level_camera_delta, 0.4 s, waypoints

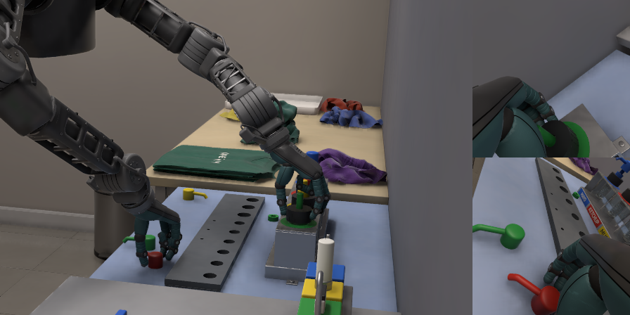R -143 537 1369, 0 100 0, 65 0 76, 43, tips 15 18 124, 24 76 125, 6 76 126, -10 40 66. L 144 431 1374, 0 100 0, -97 0 23, 42, tips 16 -17 124, 24 -75 125, 5 -74 125, -10 -41 58. Base. Camera 559, 1 23 97, 100 -4 0

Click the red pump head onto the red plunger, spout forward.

R500500500500500500501t500499500i500500500m500500500r500500500 L500500500500550499486t504455484i498524493m500522492r500499498 B500500500
